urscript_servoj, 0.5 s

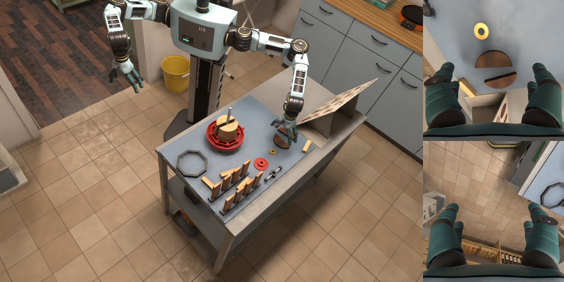R joints 114 23 -101 66 -69 98 133, 554 -133 342, 0 0 -100, 0 100 0, 112, tips 19 -66 131, 19 66 131, -19 66 131, -19 -66 131. L joints 86 107 -100 97 -93 79 -135, 287 594 113, -7 3 -100, -57 -82 1, 112, tips 19 71 128, 19 -72 128, -19 -72 128, -19 72 128. Torso joints 721. Base. Camera 1355 536 1285, -58 -17 -80, -40 91 9
servoj([1.9918, 0.4023, -1.7634, 1.1571, -1.2090, 1.7041, 2.3138]) # right
rq_move(0) # right
set_thumb([0.019, -0.066, 0.131]) # right
set_index([0.019, 0.066, 0.131]) # right
set_middle([-0.019, 0.066, 0.131]) # right
set_ring([-0.019, -0.066, 0.131]) # right
servoj([1.4945, 1.8729, -1.7459, 1.6967, -1.6247, 1.3803, -2.3488]) # left
rq_move(0) # left
set_thumb([0.019, 0.071, 0.128]) # left
set_index([0.019, -0.072, 0.128]) # left
set_middle([-0.019, -0.072, 0.128]) # left
set_ring([-0.019, 0.072, 0.128]) # left
set_torso([0.721])
set_base([0.000, 0.000, 0.0000])

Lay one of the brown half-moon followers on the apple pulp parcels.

servoj([1.9903, 0.4034, -1.7619, 1.1589, -1.2109, 1.7043, 2.3151]) # right
servoj([1.4365, 1.8191, -1.8547, 1.6466, -1.6183, 1.2064, -2.2876]) # left
set_thumb([0.019, 0.072, 0.128]) # left
set_ring([-0.019, 0.071, 0.128]) # left
set_base([0.000, 0.000, -0.0004])
